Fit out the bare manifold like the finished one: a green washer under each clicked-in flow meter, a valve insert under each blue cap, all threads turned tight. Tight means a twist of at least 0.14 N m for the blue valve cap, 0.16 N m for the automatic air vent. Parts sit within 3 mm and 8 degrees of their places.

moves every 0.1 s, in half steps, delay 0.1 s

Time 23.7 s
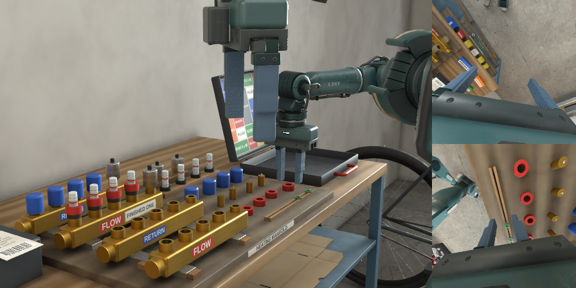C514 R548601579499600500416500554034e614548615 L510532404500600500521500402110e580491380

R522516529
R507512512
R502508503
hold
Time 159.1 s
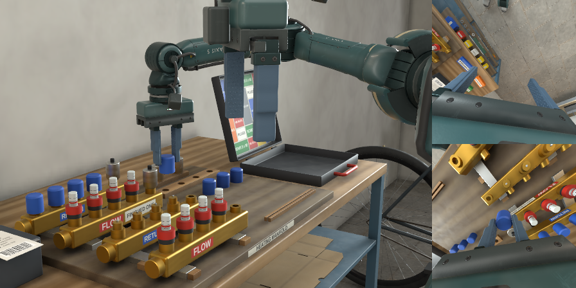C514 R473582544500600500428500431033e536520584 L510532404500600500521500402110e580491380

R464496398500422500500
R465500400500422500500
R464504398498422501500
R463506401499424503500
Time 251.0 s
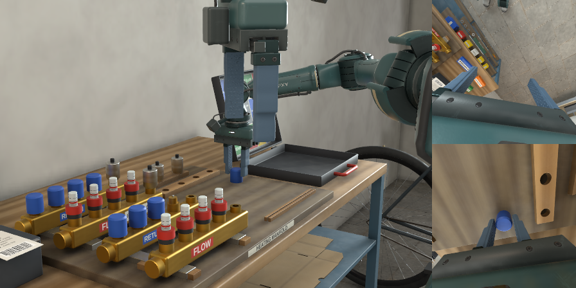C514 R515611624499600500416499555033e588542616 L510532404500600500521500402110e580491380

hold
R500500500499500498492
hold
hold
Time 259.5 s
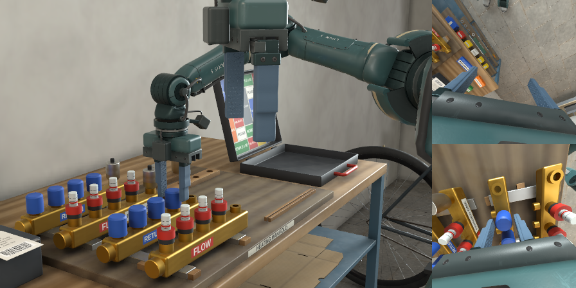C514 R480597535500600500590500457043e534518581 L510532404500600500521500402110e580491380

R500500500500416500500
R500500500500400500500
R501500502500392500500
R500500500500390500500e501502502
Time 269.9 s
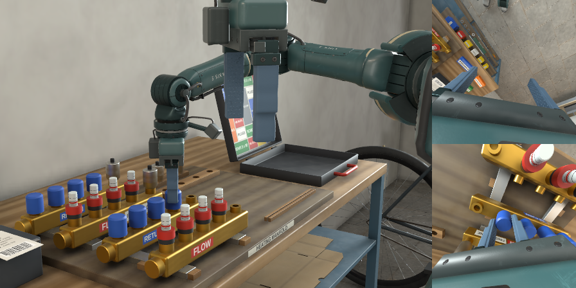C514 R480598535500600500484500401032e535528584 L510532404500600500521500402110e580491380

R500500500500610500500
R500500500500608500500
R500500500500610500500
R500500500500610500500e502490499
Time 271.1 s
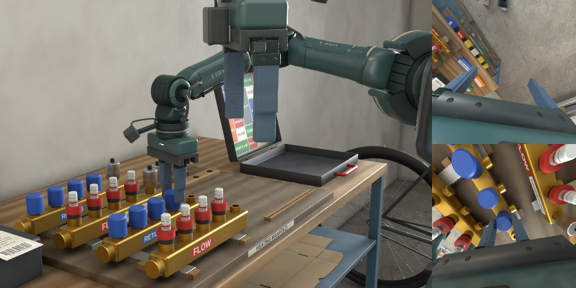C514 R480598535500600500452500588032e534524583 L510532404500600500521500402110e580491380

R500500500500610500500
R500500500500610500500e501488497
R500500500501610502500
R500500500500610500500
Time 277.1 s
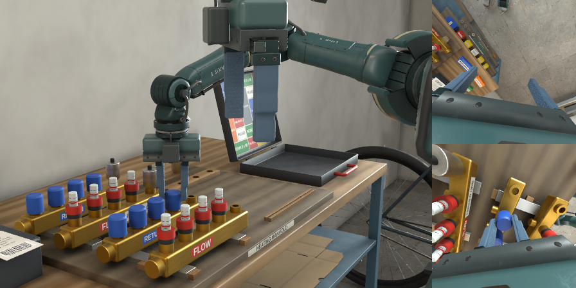C514 R480598535500600500600500498033e534520582 L510532404500600500521500402110e580491380

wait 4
R498502501
hold
hold
hold
R499502503500502500510
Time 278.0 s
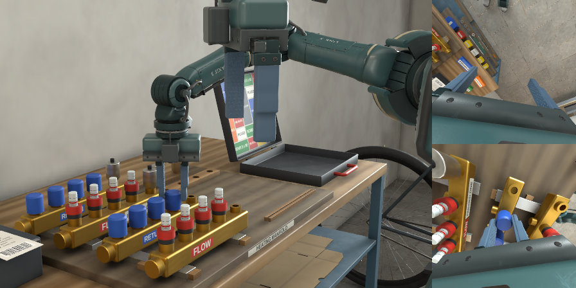C514 R480598535500600500600500497033e534520582 L511532404500600500521500402110e580491380

R499502503500502500508
hold
hold
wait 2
R501478502500492500500
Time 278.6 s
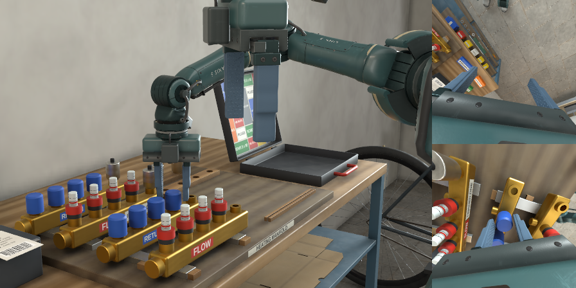C514 R480598535500600500600500497040e534521582 L510532404500600500521500402110e580491380

R499456510500478500507
R497442530500454500500
R495444554500430500500
R491456578500416500500e532494537
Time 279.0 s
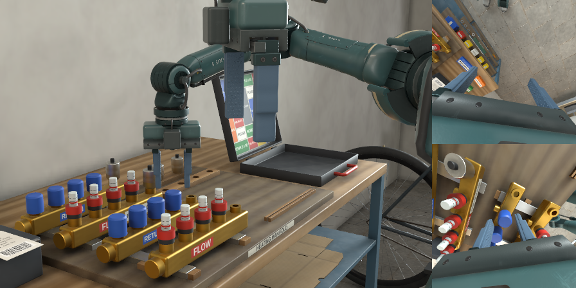C514 R479587541500600500596500529047e538518586 L510532403500600500521500402110e580491380

R489470593500410500500e532500537
R490482600502406499500
R490494600502406499500
R490502602500406500500
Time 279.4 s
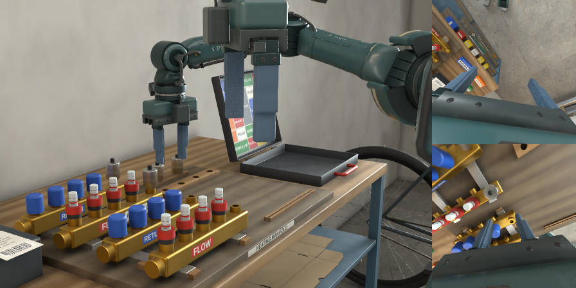C514 R477582563500600500555500583047e545520594 L510532404500600500521500402110e580491380

R488508603500406500500
R490512602501406502500
R489516601501406502500
R489518598500408500500e503510505
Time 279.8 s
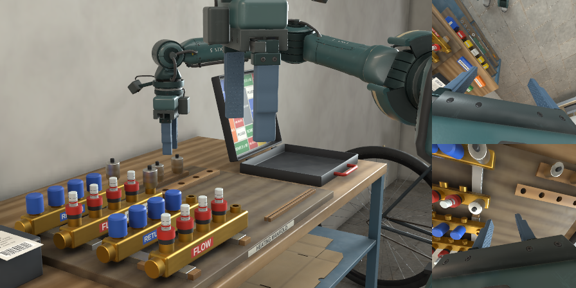C514 R474585585500600500488500599047e548525599 L510532404500600500521500402110e580491380

R489522598500406500500e497510499
R488526596501408502500e492512495
R490530588501414502500e486522492
R493526565500434500500e486518488
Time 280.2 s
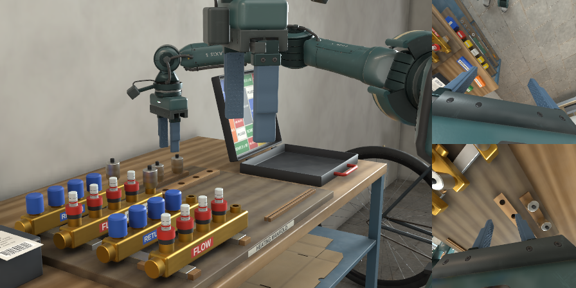C514 R473589604500600500435500576047e547528598 L510532404500600500521500402110e580491380

R495524543500456500500
R496516521503478501500
R499512505
hold
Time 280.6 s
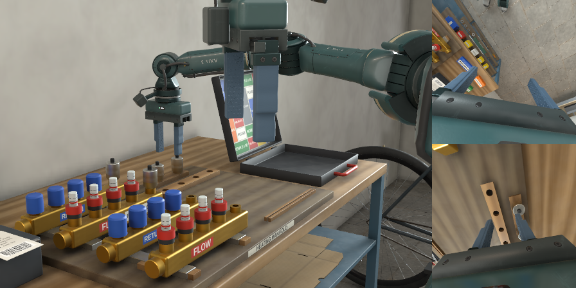C514 R472594612500600500416500555047e545530596 L510532404500600500521500402110e580491380

R499502498500500500500
hold
hold
B501499500
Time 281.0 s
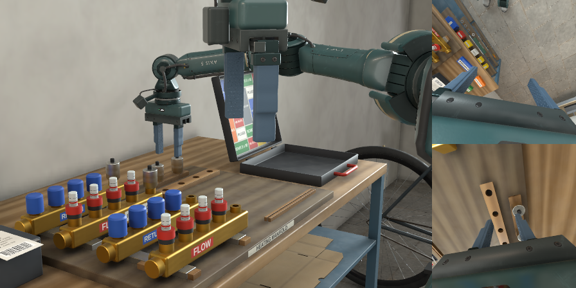C514 R472595612500600500416500555047e544530596 L510532404500600500521500402110e580491380

B505495500
B512489500
B517484500
B516485500
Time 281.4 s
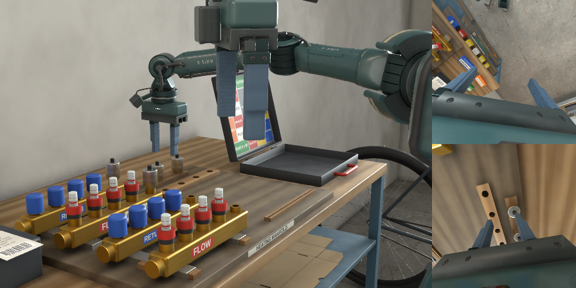C514 R466594615500600500416500555047e539530599 L505532407500600500521500402110e575491383

B508492500
hold
hold
hold
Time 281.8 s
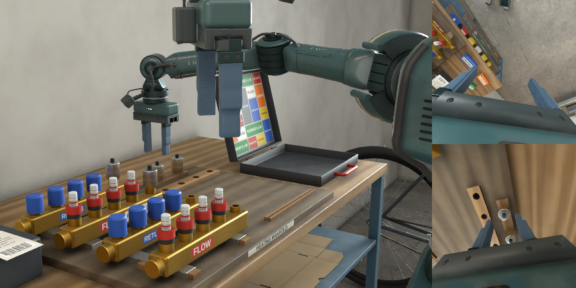C514 R464594616500600500416500555047e537530601 L503532408500600500521500402110e572491384

hold
hold
hold
hold
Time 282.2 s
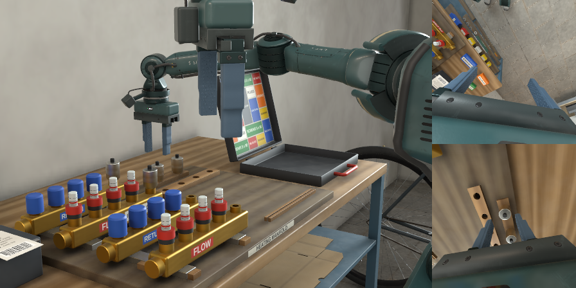C514 R464594616500600500416500555047e537530601 L503532408500600500521500402110e572491384

hold
R499516503
R499534503500500500492
R498552501
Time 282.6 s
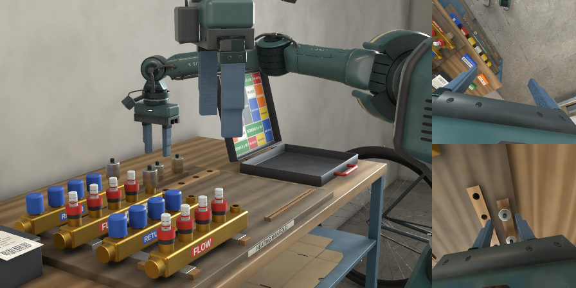C514 R464598617500600500416500555044e536532600 L503532408500600500521500402110e572491384

R498558501
R498538501
R500514500
R500502500
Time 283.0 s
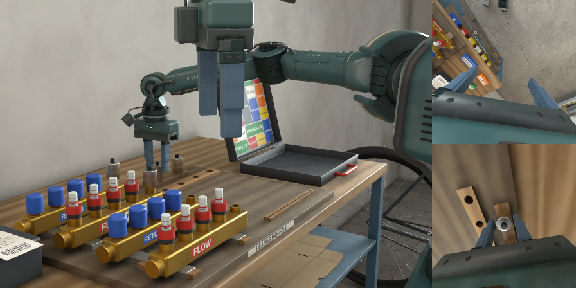C514 R464606617500600500416500555039e535535599 L503532408500600500521500402110e572491384

hold
hold
R500500500500500500485
hold
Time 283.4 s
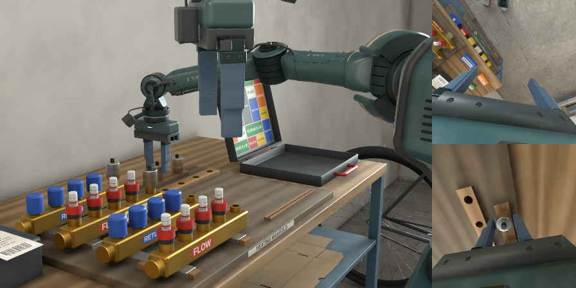C514 R464606617500600500416500555031e535535599 L503532408500600500521500402110e572491384

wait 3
R500500500500500500493
hold
hold
R500478500
R501458497500496500500
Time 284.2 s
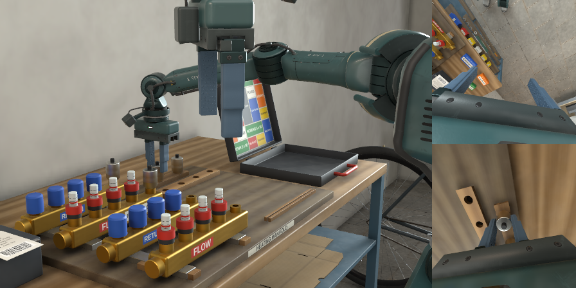C514 R464605617500600500416500555031e535535599 L503532408500600500521500402110e572491384

R506450487498482501500
R512456469500462500500
R518460449500436500500
R526466431500418500500
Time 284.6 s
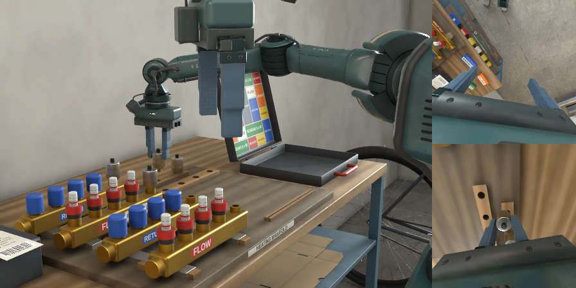C514 R466595610500600500404500529031e540530604 L503532408500600500521500402110e572491384

R528472420500408500500
R529478417499406498500e520490514
R531482416499406498500e512490509
R530486414500406500500e511494507
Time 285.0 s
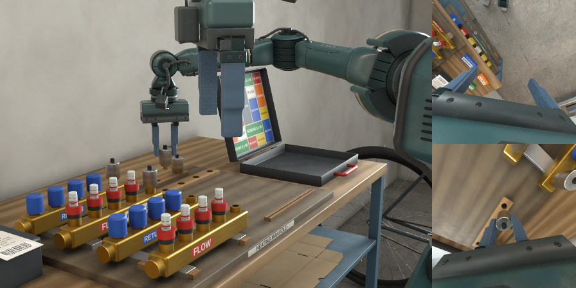C514 R472590592500600500409500459031e546528608 L503532408500600500521500402110e572491384

R531488416500406500500e504494502
R530488414499404498500e499494498
R530490414499406498500e494492494
R530492414500408500500
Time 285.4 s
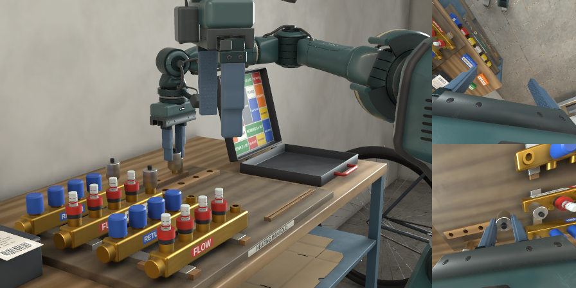C514 R479588573500600500459500409031e546526608 L503532408500600500521500402110e572491384

R530492414500406500500
R529496417499406498500
R528498422499408498500
R524498432500414500500
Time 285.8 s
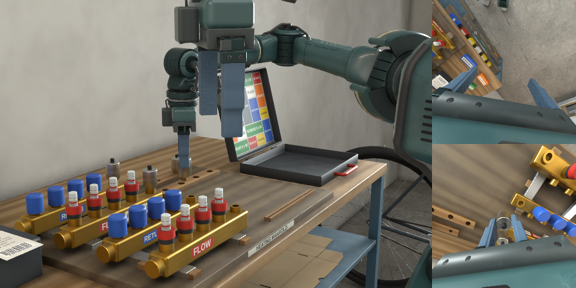C514 R486586553500600500536500407031e542525604 L503532408500600500521500402110e572491384

R518502452500438500500e484490486
R510504470500462500500
R503504486500482500500
R502506496
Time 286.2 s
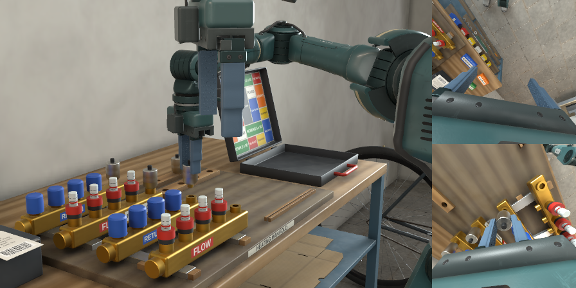C514 R488587548500600500559500419031e540524602 L503532408500600500521500402110e572491384

R500504500
hold
hold
R500500500
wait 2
R500510500
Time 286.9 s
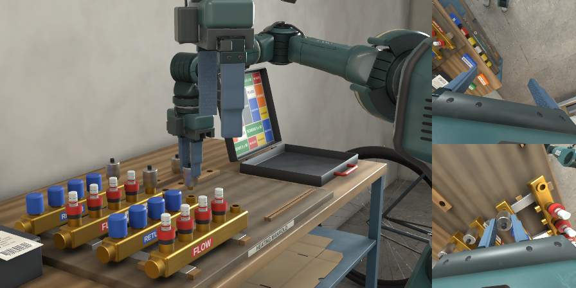C514 R488588548500600500558500419031e539524602 L503532408500600500521500402110e572491384

R500518500500502500500
R500520500500516500500
R500518500500534500500
R500510500500560500500
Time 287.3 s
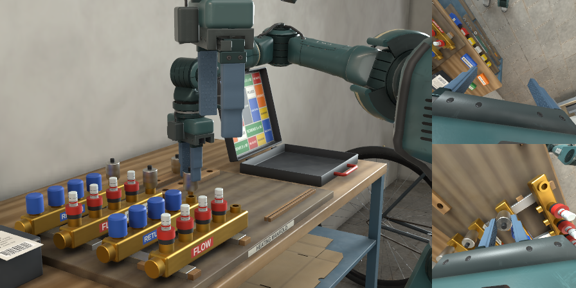C514 R488592548500600500551500414031e539526602 L503532408500600500521500402110e572491384

R500502500500584500500
R500498500500596500500e503492501
R500500500500598500500
R500500500500576500500
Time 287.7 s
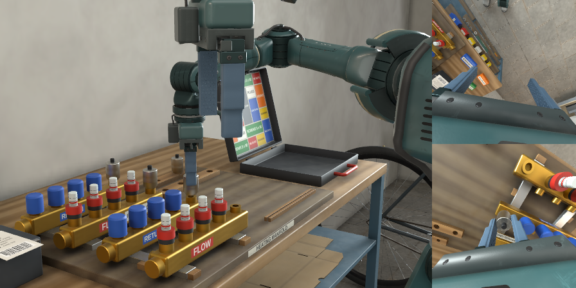C514 R488593548500600500490500400031e539525602 L503532408500600500521500402110e572491384

R500504500500552500500
R500504500501540502500
R500506500501538502500
R500506500500548500500
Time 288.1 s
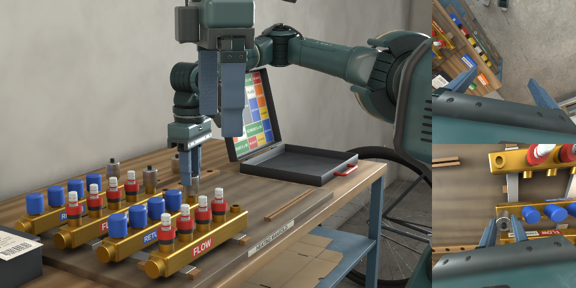C514 R489593548500600500449500414031e539525602 L503532408500600500521500402110e572491384

R500506500500562500500
R500506500500580500500e499494498
R500506500500594500500
R500506500500600500500
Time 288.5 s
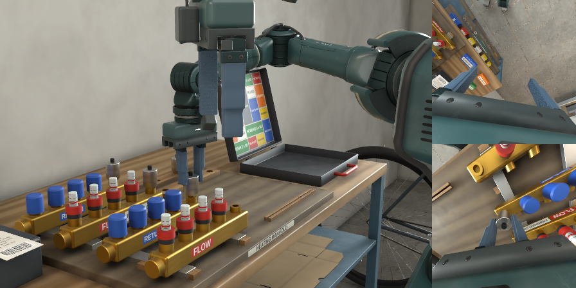C514 R489593548500600500415500448031e539525602 L503532408500600500521500402110e572491384

R500506500500602500500
R500506500501600502500e499498498
R500506500501600502500
R500506500500602500500
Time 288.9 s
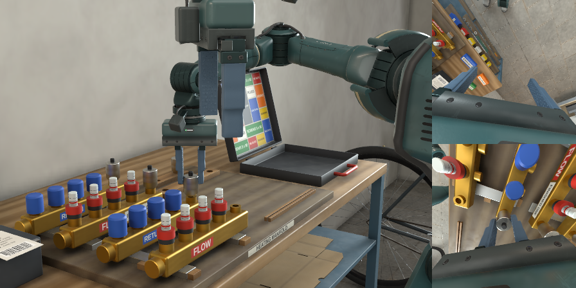C514 R489593548500600500405500530031e539524602 L503532408500600500521500402110e572491384

R500506500498602501500e499498498
R500506500501600502500
R500506500501602502500
R500506500500602500500e499498498
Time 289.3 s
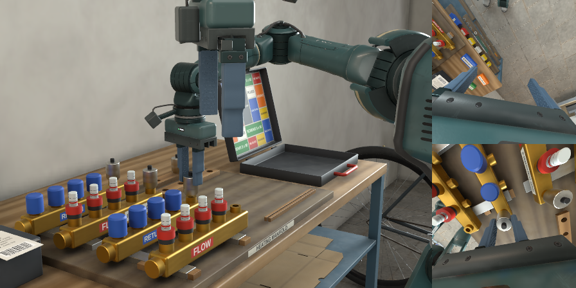C514 R489593548500600500452500588031e539524601 L503532408500600500521500402110e572491384

R500506500500602500500
R500506500501600502500
R500506500500602500500e499496498
R500506500500602500500
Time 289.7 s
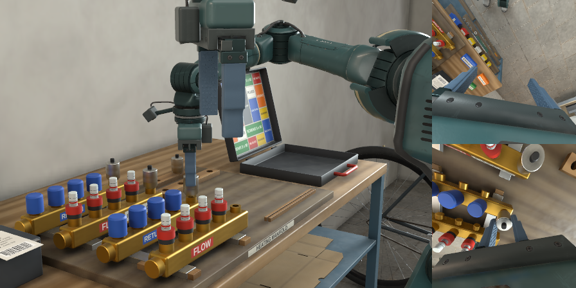C514 R489593548500600500517500599031e539523601 L503532408500600500521500402110e572491384

R500506500500602500500
R500506500500600500500
R500506500500600500500e498494497
R500506500500602500500
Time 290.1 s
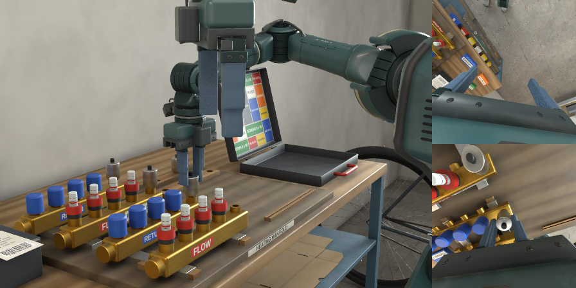C514 R489593548500600500580500560031e539522601 L503532408500600500521500402110e572491384

R500506500500602500500
R500506500500602500500
R500506500500598500500
R500506500500578500500e498496497
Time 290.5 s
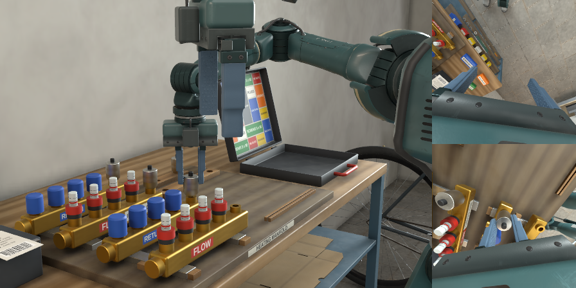C514 R489593548500600500598500478031e539522601 L503532408500600500521500402110e572491384

R500506500500552500500
R500506500500528500500
hold
hold
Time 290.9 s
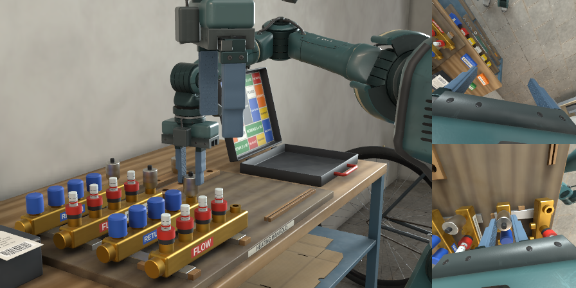C514 R489593548500600500589500454031e539522601 L503532408500600500521500402110e572491384

R500500500
hold
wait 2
R500502500500498500510
R500506500500490500508
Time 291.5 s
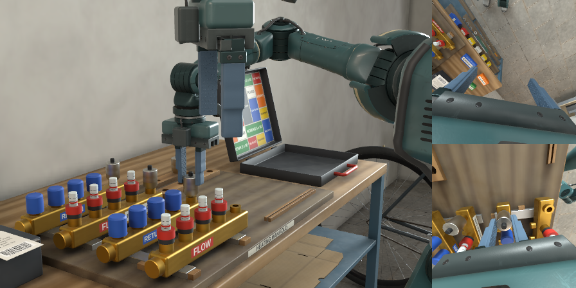C514 R489593548500600500590500456035e539522601 L503532408500600500521500402110e572491384

R500506500500466500500
R500502500500440500500
R500500500500416500500
R500500500500400500500
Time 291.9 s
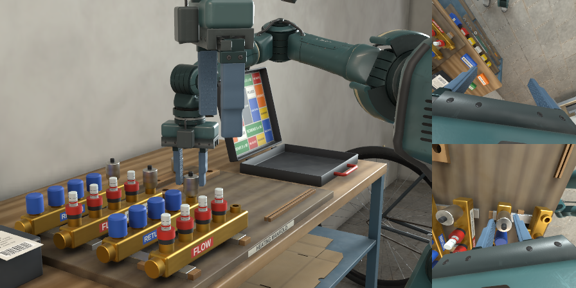C514 R489594548500600500600500495039e539523601 L503532408500600500521500402110e572491384

R498500501500394500500e500498500
R500500500500392500500
R500500500500390500500
R500502500500390500500
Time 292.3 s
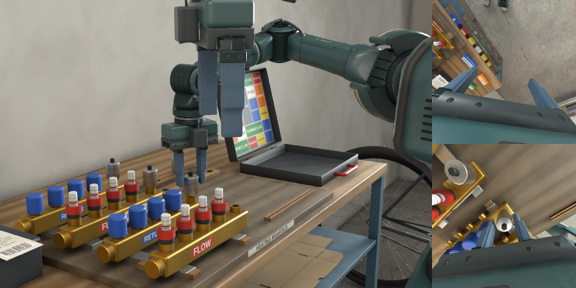C514 R489594548500600500565500576039e539523601 L503532408500600500521500402110e572491384

R500500500500390500500e500502500
R500500500500390500500
R500500500500392500500
R500500500500392500500e500500500
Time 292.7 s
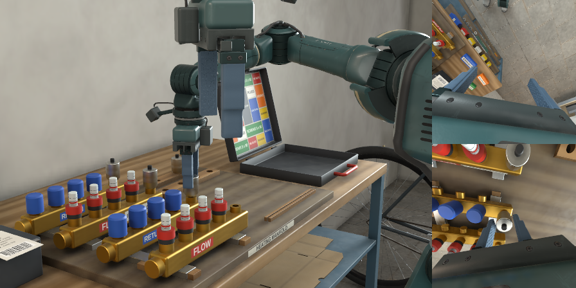C514 R488594548500600500488500599039e539524601 L503532408500600500521500402110e572491384

R500500500500390500500
R500500500500390500500
R500500500500390500500
R500500500500392500500e500500500
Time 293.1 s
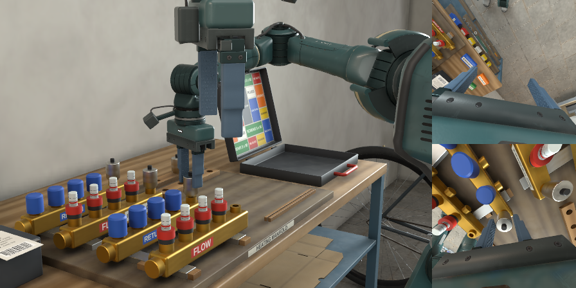C514 R489594548500600500425500566039e539525602 L503532408500600500521500402110e572491384

R500500500500392500500
R500500500500392500500
R501500502500390500500e500502500
R500500500500390500500
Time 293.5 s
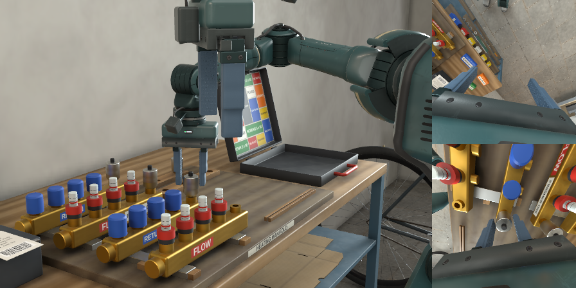C514 R489594548500600500400500490039e539525602 L503532408500600500521500402110e572491384

R500500500500392500500
R500500500502390499500
R500500500500390500500e499498498
R500500500500390500500
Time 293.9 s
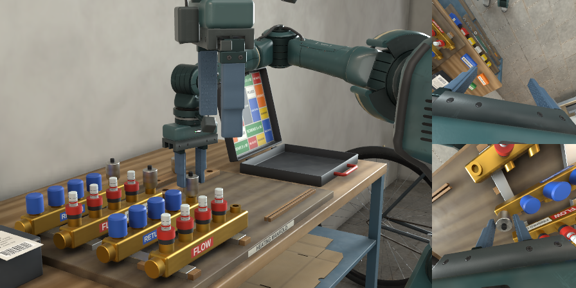C514 R489594548500600500448500415039e539526602 L503532408500600500521500402110e572491384

R500500500500390500500
R500500500502392499500
R500500500502392499500e500498500
R500500500500394500500
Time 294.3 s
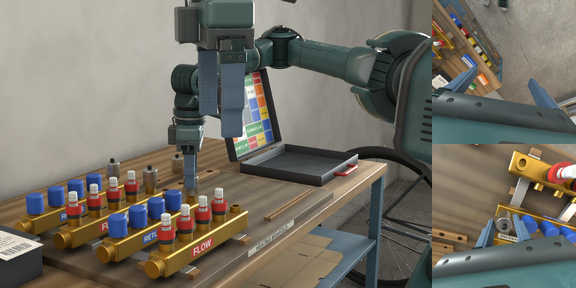C514 R489594548500600500516500401039e539526602 L503532408500600500521500402110e572491384

R500500500500414500500
R500500500500440500485
R500500500500468500500
R500500500500492500500
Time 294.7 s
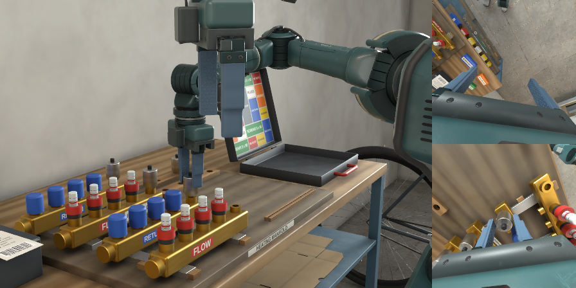C514 R488594548500600500560500420039e539527602 L503532408500600500521500402110e572491384

R500500500500526500500
R500502500500558500500e499494498
R500502500500584500500
R500502500500602500500
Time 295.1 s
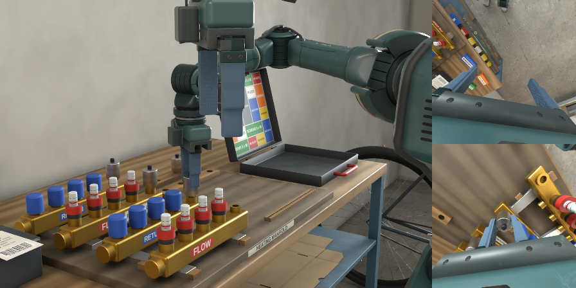C514 R489594548500600500525500403031e539526602 L503532408500600500521500402110e572491384

R500502500500608500493
R500502500500612500500e498494497
R500502500500612500500
R500502500500610500500
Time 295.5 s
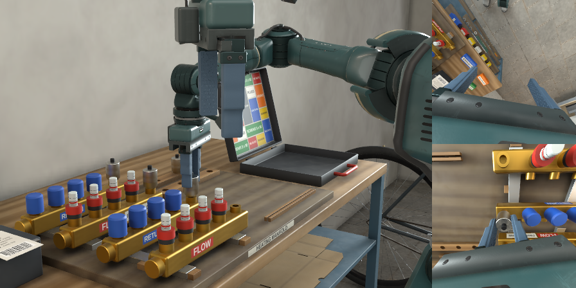C514 R489594548500600500438500422031e539526602 L503532408500600500521500402110e572491384

R500502500498608501500
R500502500498610501500e499496498
R500502500500610500500
R500502500500608500500
